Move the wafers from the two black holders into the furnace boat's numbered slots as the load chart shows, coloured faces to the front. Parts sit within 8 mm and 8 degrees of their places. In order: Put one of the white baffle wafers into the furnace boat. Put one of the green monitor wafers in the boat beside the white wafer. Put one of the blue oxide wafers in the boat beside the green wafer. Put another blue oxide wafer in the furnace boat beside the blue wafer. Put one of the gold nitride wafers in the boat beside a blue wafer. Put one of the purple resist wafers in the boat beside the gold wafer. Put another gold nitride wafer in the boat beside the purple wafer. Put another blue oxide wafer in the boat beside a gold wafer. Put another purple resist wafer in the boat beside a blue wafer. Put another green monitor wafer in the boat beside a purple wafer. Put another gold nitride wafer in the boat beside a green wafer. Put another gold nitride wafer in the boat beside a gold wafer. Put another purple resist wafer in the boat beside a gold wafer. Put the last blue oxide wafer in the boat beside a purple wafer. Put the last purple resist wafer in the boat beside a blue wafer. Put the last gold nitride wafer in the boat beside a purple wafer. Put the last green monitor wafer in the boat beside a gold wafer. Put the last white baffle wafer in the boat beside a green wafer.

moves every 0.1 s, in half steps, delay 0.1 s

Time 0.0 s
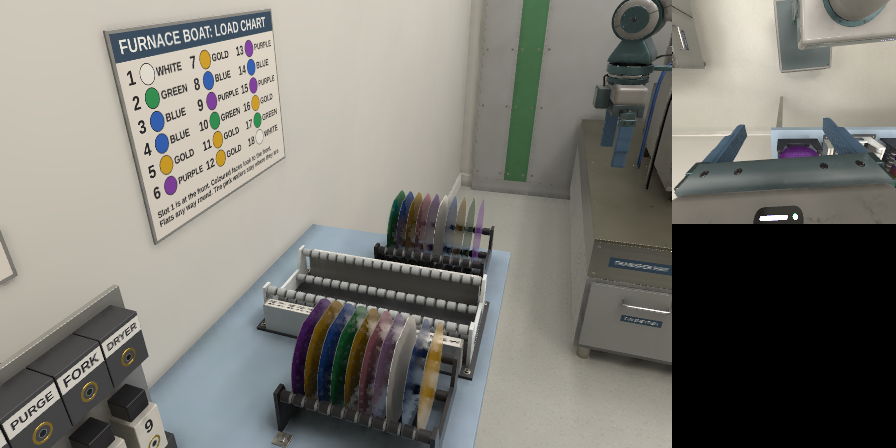C526 R624577464500600500469500405110e686491408

hold
B504500501
B516500505
B532500510
B547501514
B556501517
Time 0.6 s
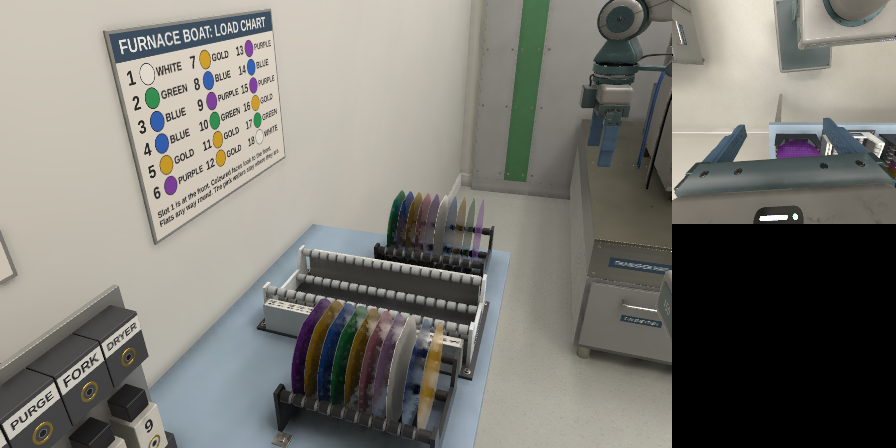C526 R615577465499600500470500405110e680491410

B561501518
B560501517
B555501517
B544501514
B530500508
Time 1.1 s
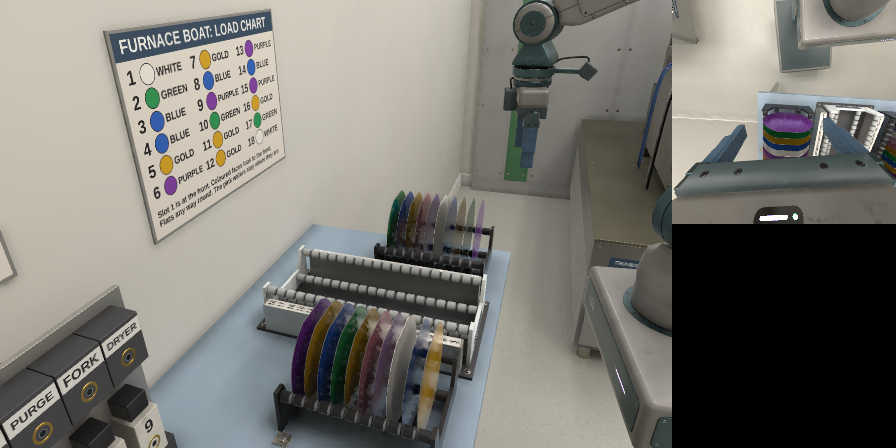C526 R583578469500600500476500403110e652491418

B513500502
hold
hold
hold
hold
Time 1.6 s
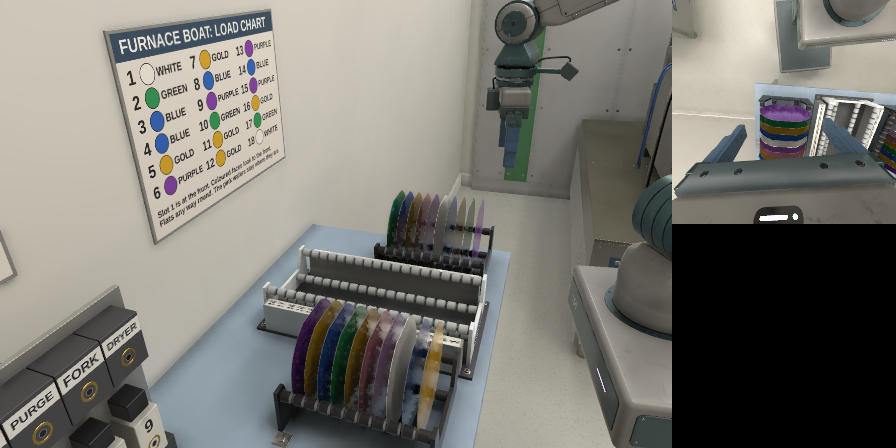C526 R578577469499600500477500403110e644491420

hold
hold
R494500501500510500460
R486500504500520500460
R480500505500530500460
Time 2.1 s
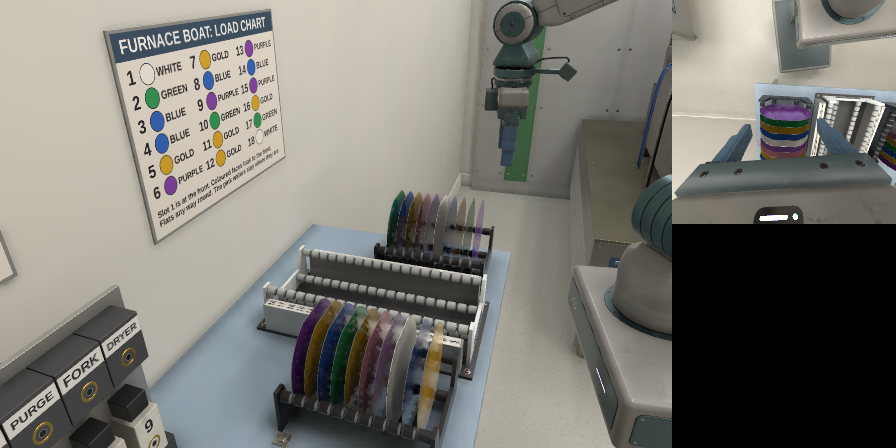C526 R577577470500600500473500404078e644491420

R476502506500536500460
R475502507500542500460
R473502508500542500460
R474502505500540500500
R475502507500540500460
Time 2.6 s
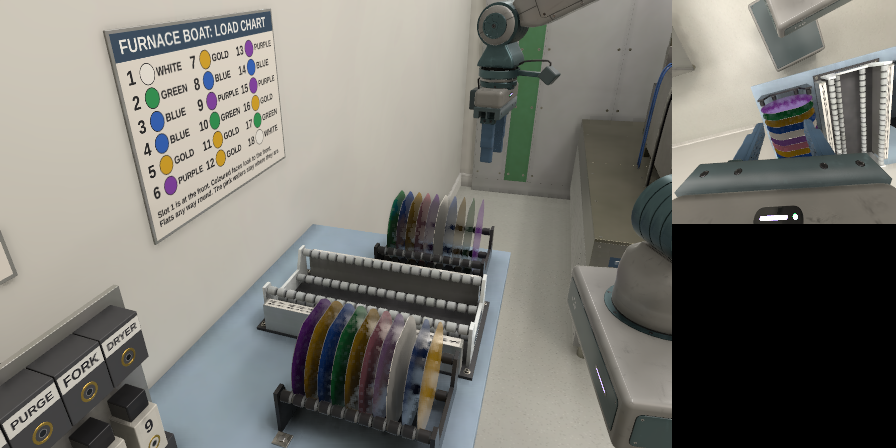C526 R571578471500600500443500418041e634490418

R475502507500540500479
R475502507500540500500
R474502505500540500500
R474502505500542500500
R475504507501542502500
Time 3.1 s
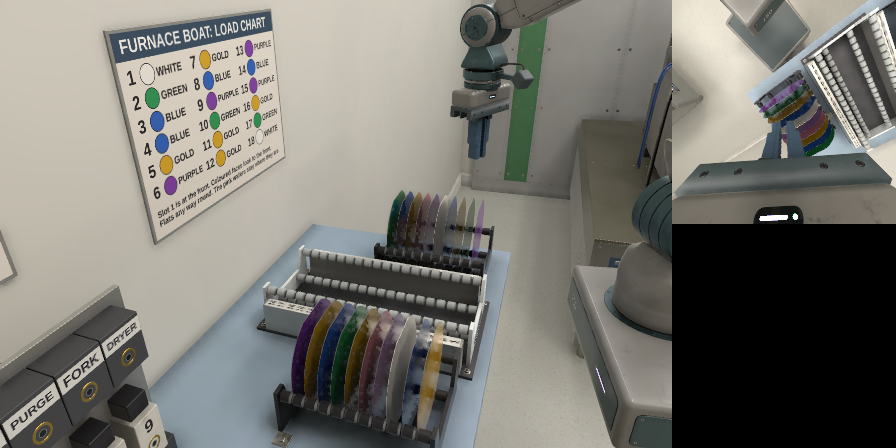C526 R564578473500600500418500443008e625489417

R475504507501540502500
R476506506500540500500
R474506505500540500500
R474508505500540500500
R476508506500540500500
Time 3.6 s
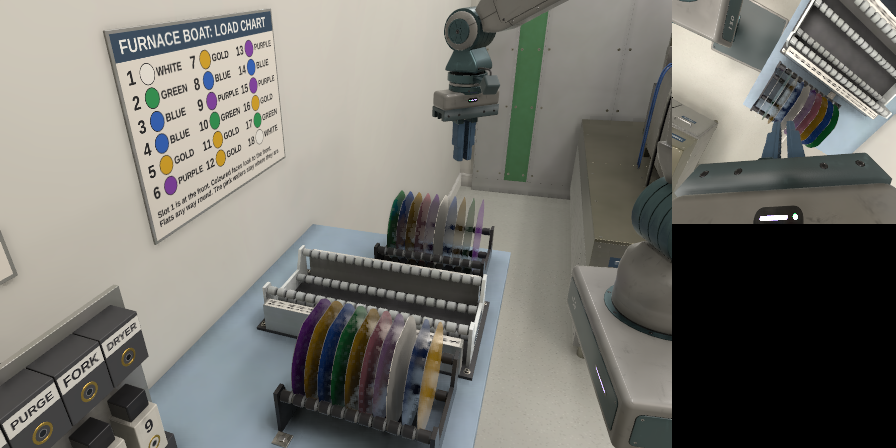C526 R558579474500600500403500476008e616490416

R479512507500542500500
R478514505500542500500
R482518504500540500500
R485520505502540499500
R486522504502540499500
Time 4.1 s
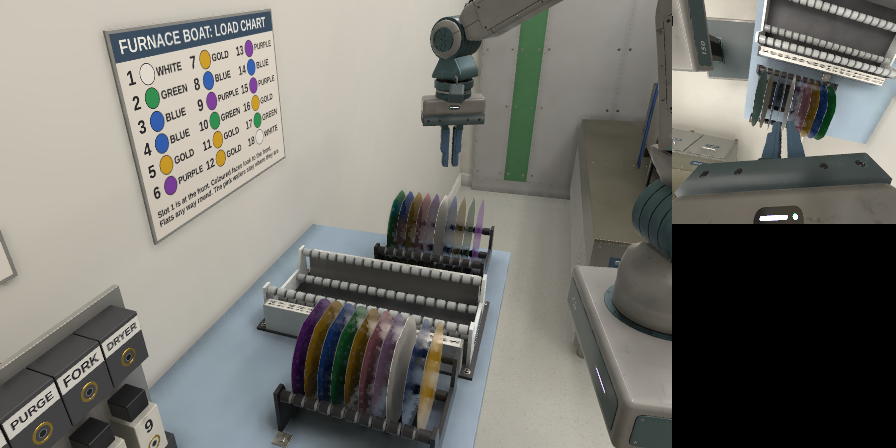C526 R552583475500600500401500512008e608491416

R488524503500540500500
R492524501501530502500
R496526502501520502500
R498524501
R498524501500504500500
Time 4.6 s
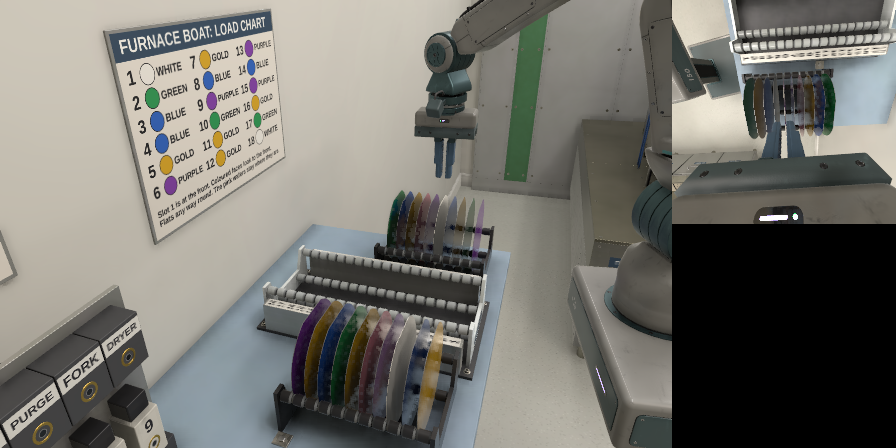C526 R550589476500600500407500537008e601493416

R498520501
R500514500
R500508500
R500504500
hold
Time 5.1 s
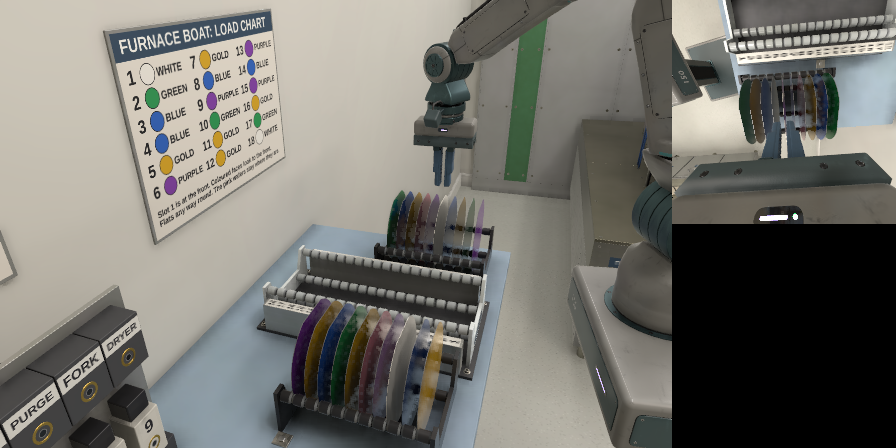C526 R550593476500600500407500538008e598493416

hold
R502508510498500501500
R506516517
R505530515498502501500
R502540505e470510502
R501550502e466512502
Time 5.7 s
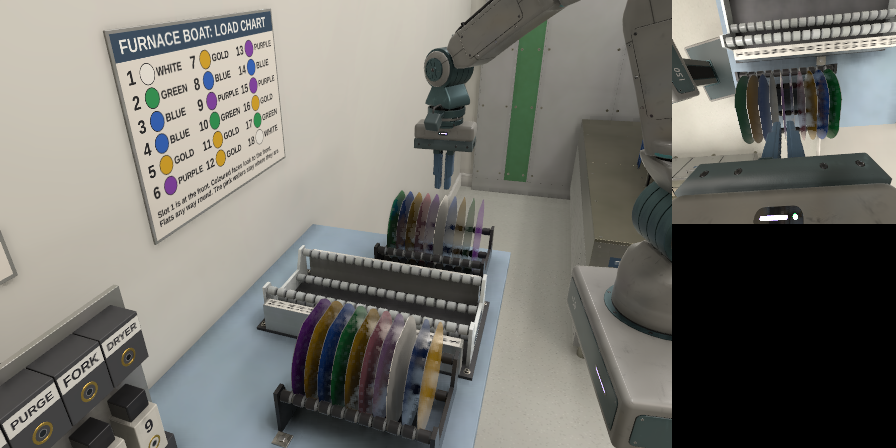C526 R551596478499600499408500538008e595495418

R501552502e467514504
R503544501e474512505
R500530500
R500514500
R500506500
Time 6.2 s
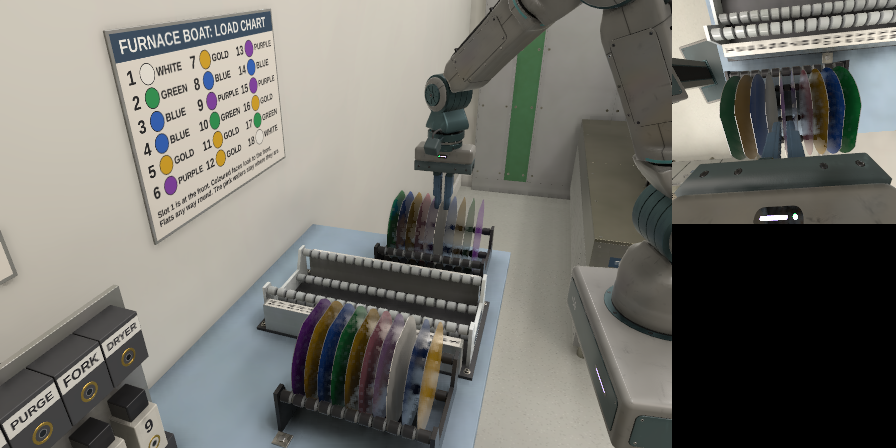C526 R551607478499600499408500539008e588498419

hold
R502500499500500500493
hold
hold
hold
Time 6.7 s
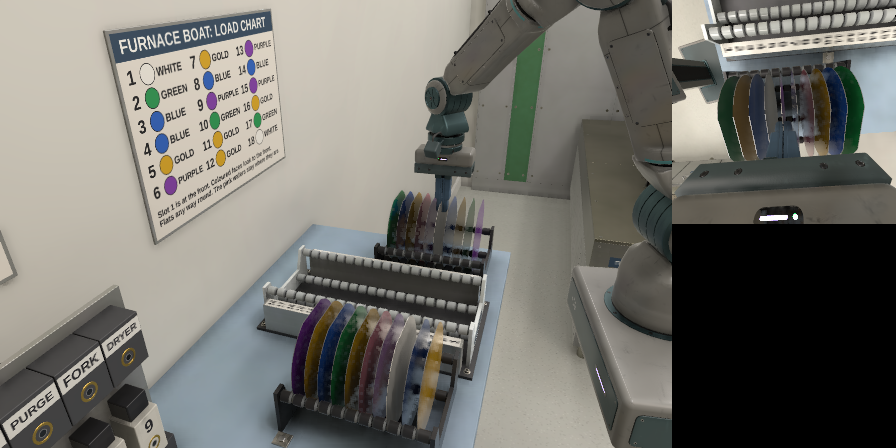C526 R551608478499600499408500539000e587498419

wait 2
R499482498
R497462499
R497436497
R498416496
R497398493
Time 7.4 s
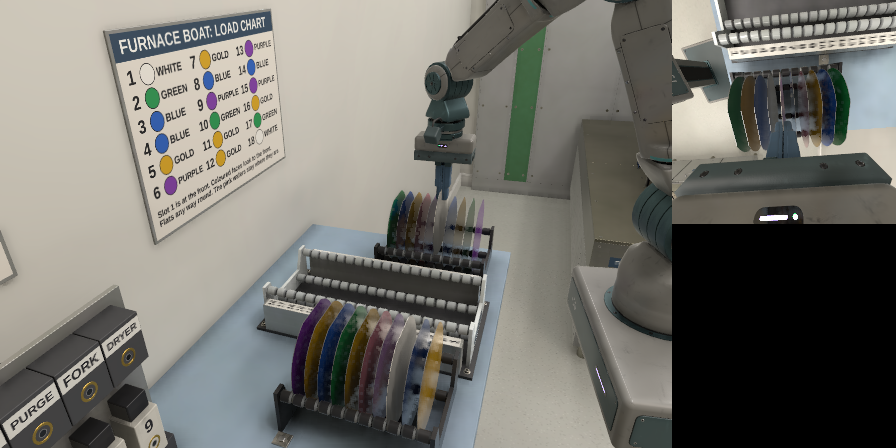C526 R550599478499600499408500539000e592496418

R494392487
R489390481
R488392473
R486398460500498500500
R486406445
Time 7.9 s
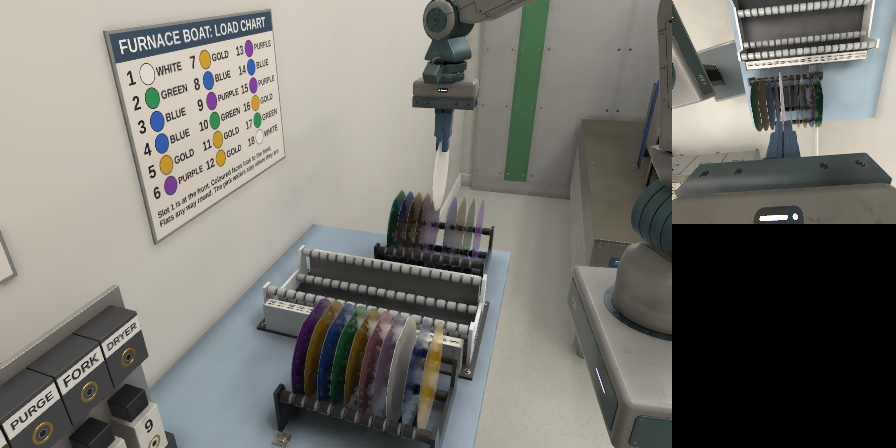C526 R549572474499600500408499539000e608491415

R492424425
R503442409
R517466396
R521484392
R523504391
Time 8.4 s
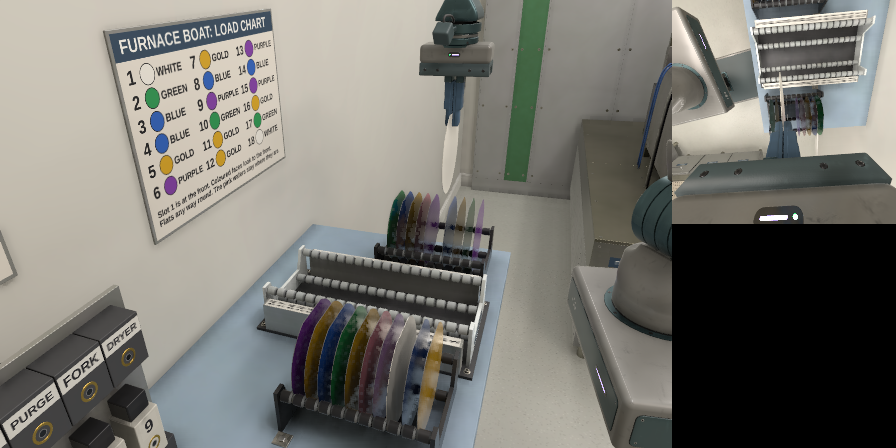C526 R549557453499600500408499538000e627490417

R519520392
R510544401
R501564414
R492584433
R488596448499500498500
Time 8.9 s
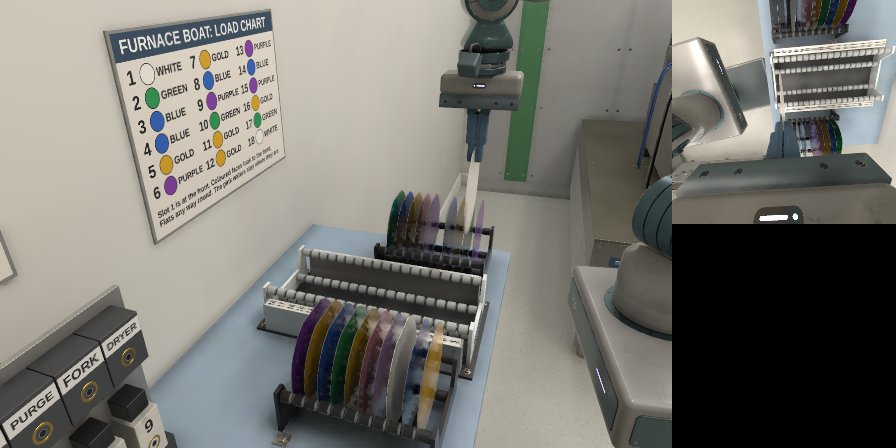C526 R552566428499600500408499538000e637490419

R489604466
R489606476
R494594487
R497574493
R499550498
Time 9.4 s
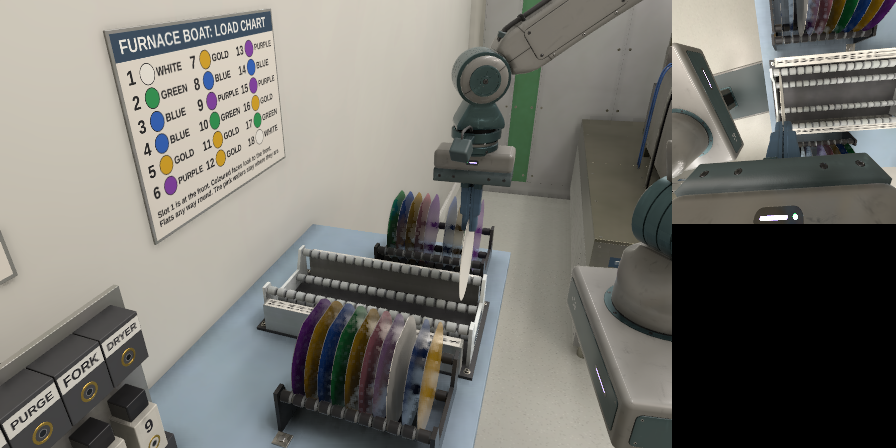C526 R549591421500600500408500538000e626489414

R500530500
R501514502
R500506500500502500500
hold
hold
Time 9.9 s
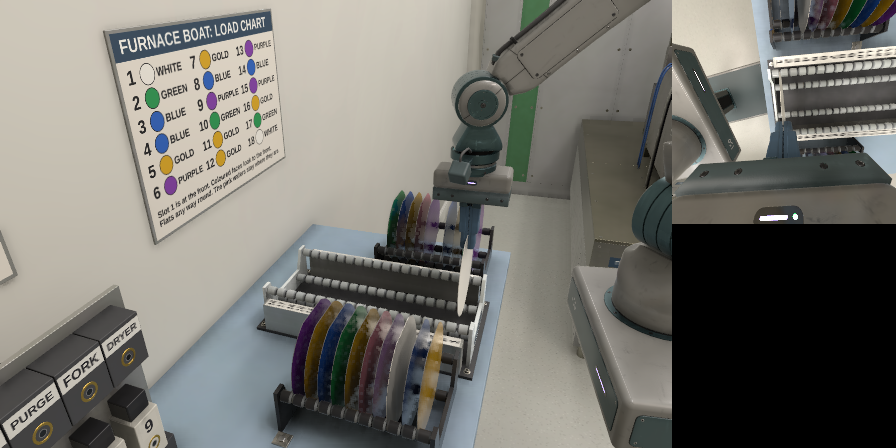C526 R549597421500600500408500539000e621490413

hold
R505510502501500502500
R508524503
R505536502501502502500
R501540502
R500534500
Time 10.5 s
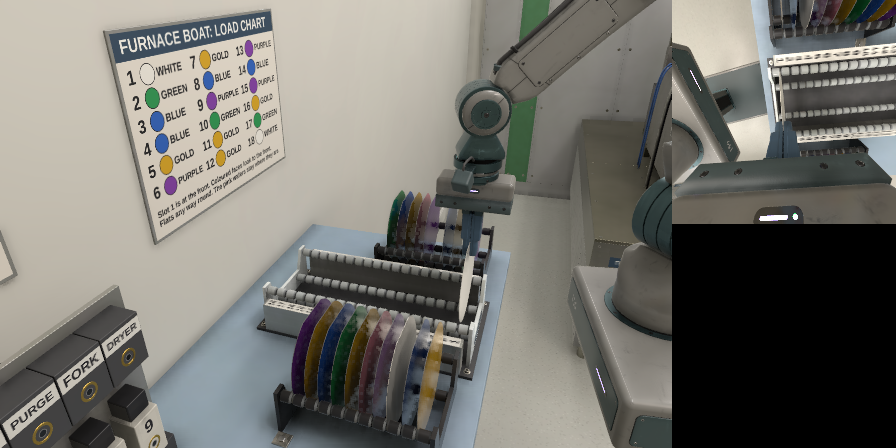C526 R550601421499600500408499539000e619490412

R501526502
hold
hold
hold
R500504500500500500510
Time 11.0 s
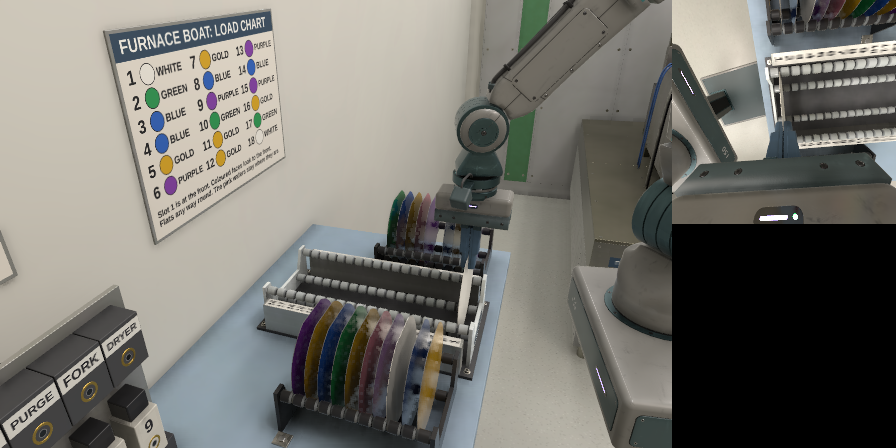C526 R550606421499600500408499539000e615490411

R500504500500500500509
hold
hold
hold
hold
R500474500
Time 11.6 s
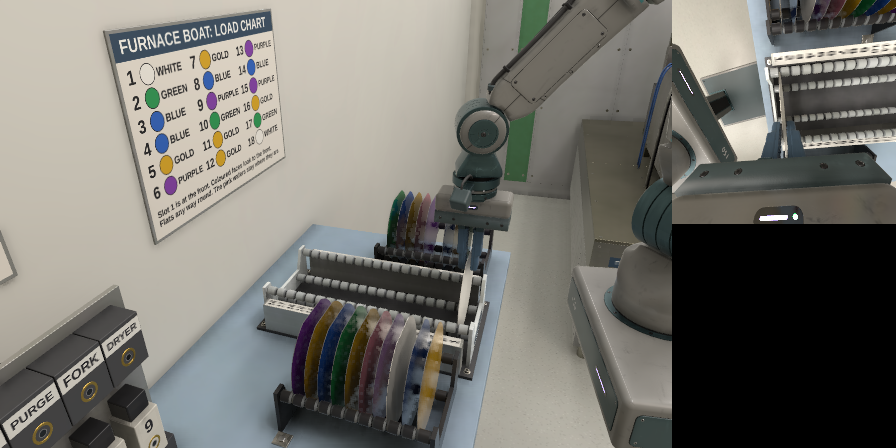C526 R550607421499600500408499539008e615490411

R502448504
R508436527
R514444555
R519462581
R523480595
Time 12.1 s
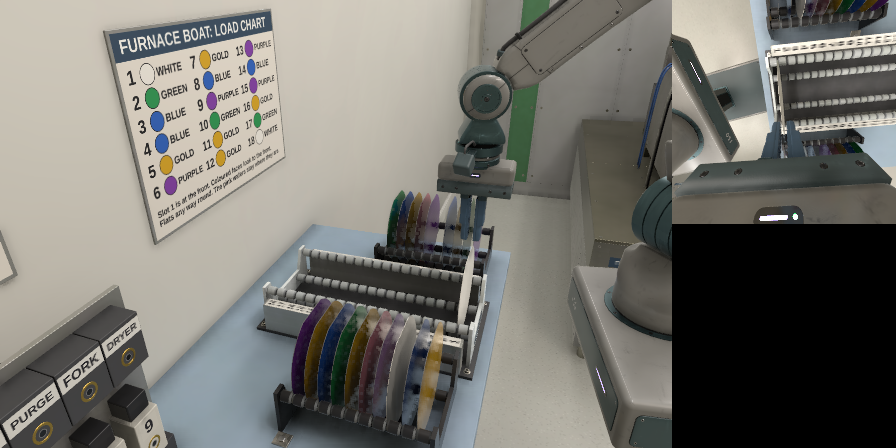C526 R552595428498600500408498539008e624489414

R526494602
R525498605
R525500605502498499500
R527504604
R526508600
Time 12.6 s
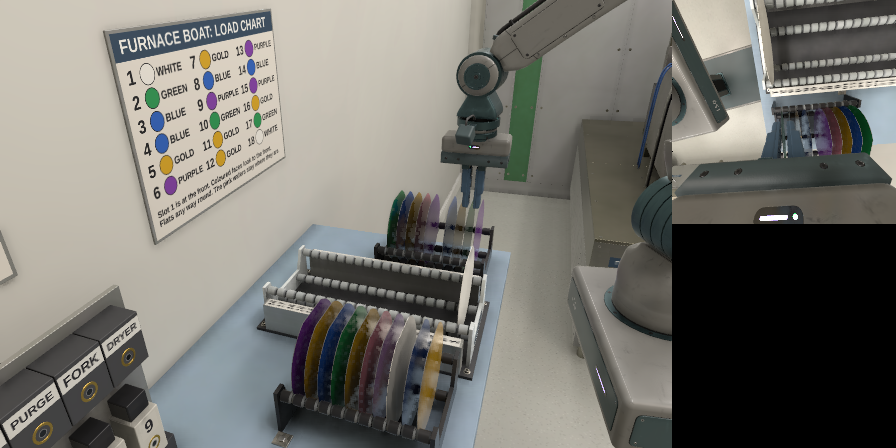C526 R559594454499600500408499539008e623490416

R524514592
R518520573e439506501
R512524552
R505520526
R505514511
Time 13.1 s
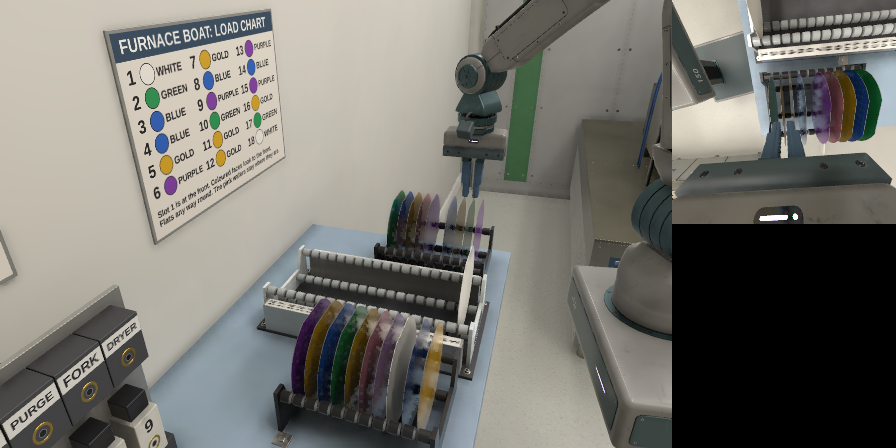C526 R563598472499600500408499539008e610491416

R501506502500500500500
R500502500
hold
hold
R502522499
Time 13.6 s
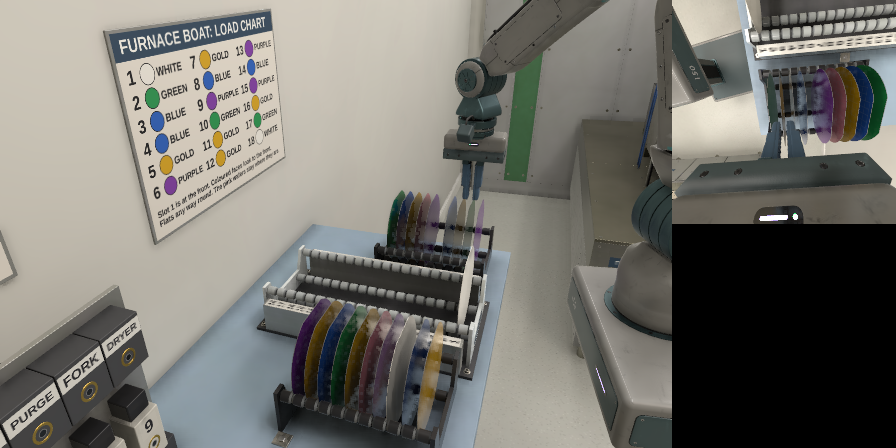C526 R563600473499600500408499539008e608491416

R503542501
R503544501
R501530502
R502516499
hold
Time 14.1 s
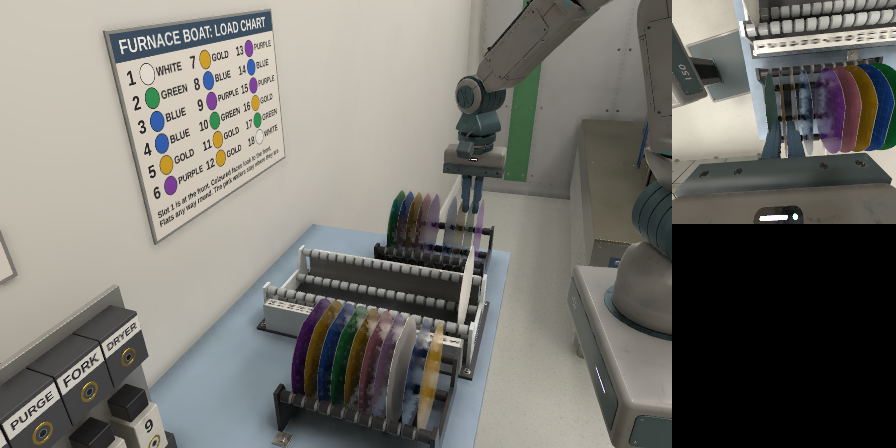C526 R564607473499600500408499539008e601493417

hold
R500498500500500500492
hold
hold
hold
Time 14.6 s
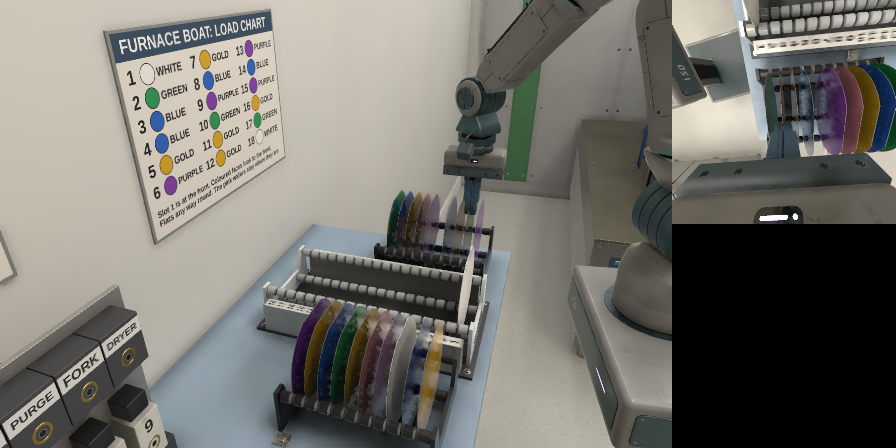C526 R564608473499600500408499539000e601493417

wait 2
R499484498
R497462493
R493432484
R488412474
R484398465
R483392457
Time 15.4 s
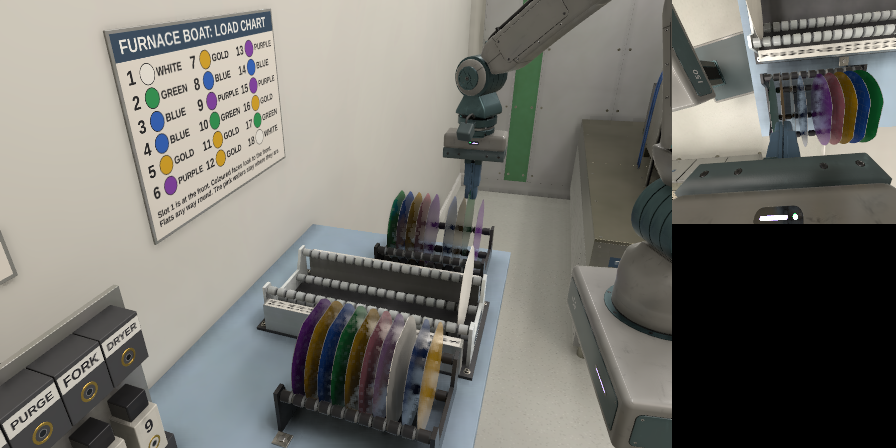C526 R563596470499600500408499539000e613490416

R479396444
R474410428
R468436409
R463464394
R462496388
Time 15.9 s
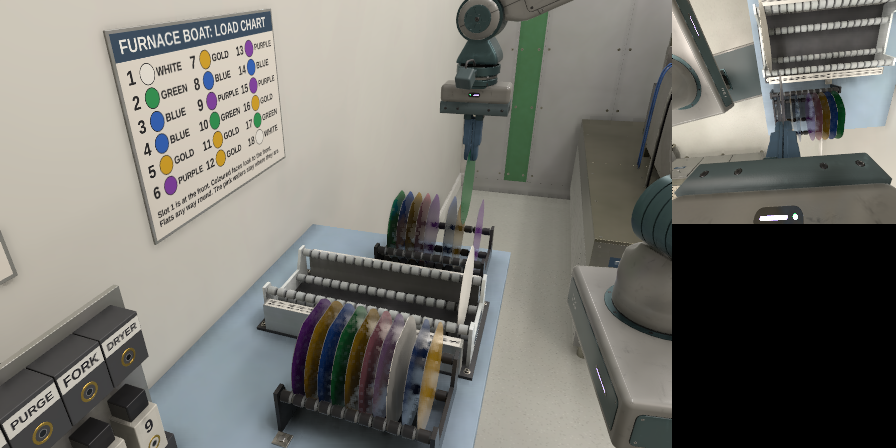C526 R557572455499600501408499539000e633490418

R465524389
R469554402
R471578417
R476594438
R483596457
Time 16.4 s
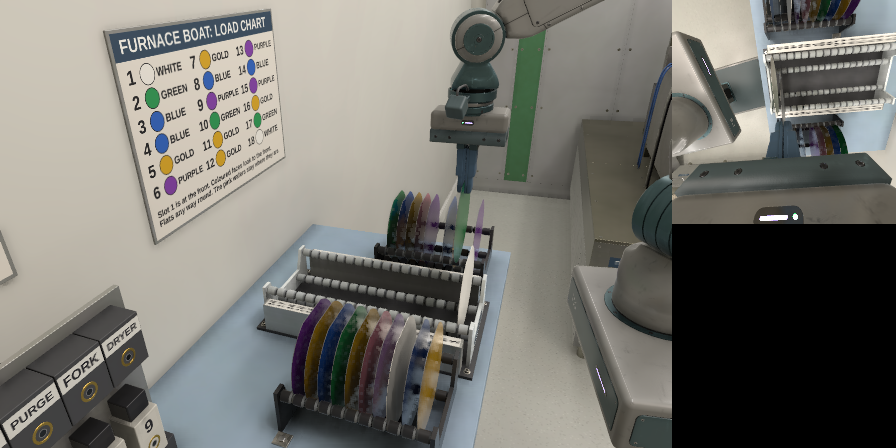C526 R549580429499600501408499539000e629489416

R489584476
R495566489
R498542496
R500522500
R500508500
